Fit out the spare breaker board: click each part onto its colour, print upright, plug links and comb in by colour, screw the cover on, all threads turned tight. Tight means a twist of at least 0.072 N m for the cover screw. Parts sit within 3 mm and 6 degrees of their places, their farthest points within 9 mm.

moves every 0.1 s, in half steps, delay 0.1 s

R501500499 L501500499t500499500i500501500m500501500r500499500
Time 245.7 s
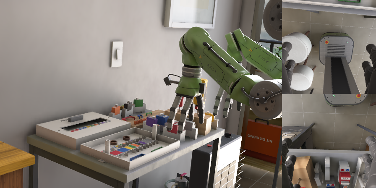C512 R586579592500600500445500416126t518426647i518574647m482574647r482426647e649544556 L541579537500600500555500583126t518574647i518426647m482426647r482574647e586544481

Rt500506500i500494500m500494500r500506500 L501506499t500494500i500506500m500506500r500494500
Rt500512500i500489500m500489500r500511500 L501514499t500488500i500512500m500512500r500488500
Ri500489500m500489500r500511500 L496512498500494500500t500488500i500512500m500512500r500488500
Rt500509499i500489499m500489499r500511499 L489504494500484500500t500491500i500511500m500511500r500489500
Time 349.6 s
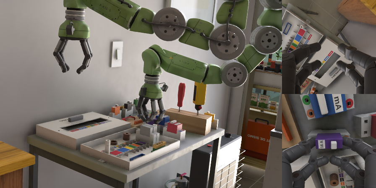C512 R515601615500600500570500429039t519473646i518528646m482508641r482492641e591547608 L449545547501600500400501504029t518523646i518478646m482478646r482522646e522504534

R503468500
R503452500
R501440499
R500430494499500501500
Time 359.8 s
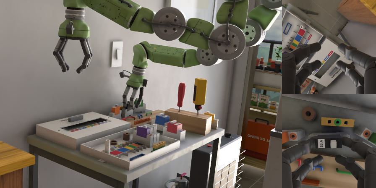C512 R496601672487599506542500591040t519472646i518528646m482514643r482486642e573532632 L449544547501600500400501504029t518523646i518478646m482478646r482522646e522504534

Rr500507498
R504502499m500497500r500503500
hold
hold
R504486499
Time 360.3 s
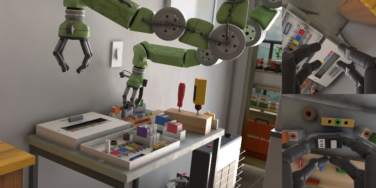C512 R496601672487599506542500591039t519473646i518528646m482508641r482492641e573532632 L449544547501600500400501504029t518523646i518478646m482478646r482522646e522504534

R504470499
R501448499500502500500
R505434493500504500500
R505426482500512500500
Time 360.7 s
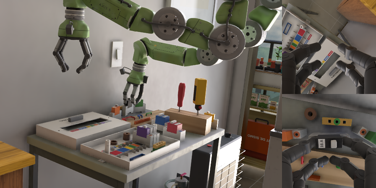C512 R496594672487599506543500590039t519473646i518528646m482508641r482492641e574531631 L449544547501600500400501504029t518523646i518478646m482478646r482522646e522504534

R508426466499522499500
R508432442497536497500
R510442421496548496500
R508454407497554497500
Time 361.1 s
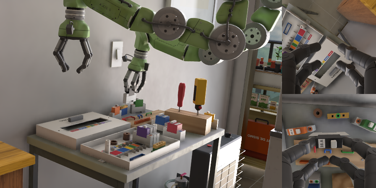C512 R498579662489599507560501580039t519473646i518528646m482508641r482492641e575531626 L449544547501600500400501504029t518523646i518478646m482478646r482522646e522504534

R503462398496552498500
R500468395496548501500
R496472394497544503500
R495474395499540501500
